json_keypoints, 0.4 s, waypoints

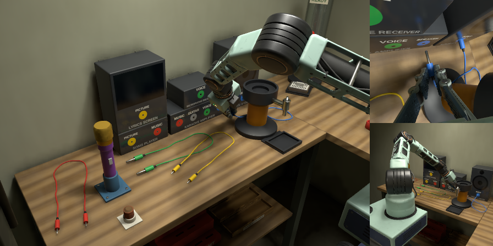R 650 -37 55, 31 -55 -78, 0 -82 58, 14. Base. Camera -98 719 671, 68 -50 -53, -59 -81 -1
{"arm": {"points": [612.9, 28.5, 147.8, 650.1, -23.6, 44.9, 650.2, -51.0, 64.3]}, "base": [0.0, 0.0, 0.000]}

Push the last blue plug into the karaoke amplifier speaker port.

{"arm": {"points": [630.5, 28.9, 145.6, 667.7, -25.9, 44.6, 667.8, -48.0, 60.2]}}
